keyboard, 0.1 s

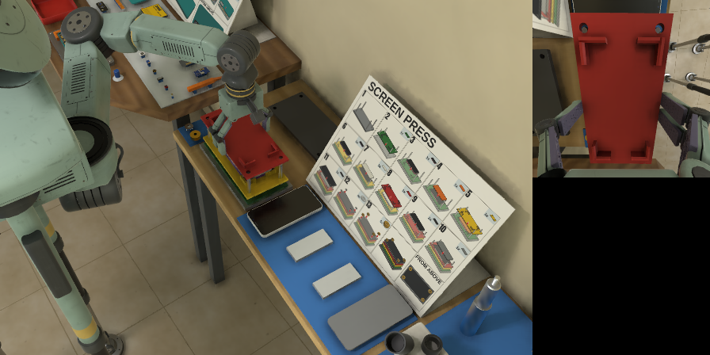R -60 995 947, 0 100 0, -86 0 -51, 110. Camera 1099, -1 77 64, 100 1 0

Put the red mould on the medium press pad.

> f2 x12
